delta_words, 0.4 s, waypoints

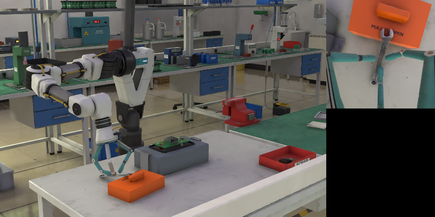R -180 656 1597, 21 96 -19, -83 8 -55, 28, tips 0 -20 167, 18 10 167, -18 10 167. Base. Camera 671, 0 23 97, 100 1 0

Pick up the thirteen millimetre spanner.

R left 2 near 2 tipnear 3 ccw 15 tipleft 3 open 1t500500500i500500500m500499500 B500500500
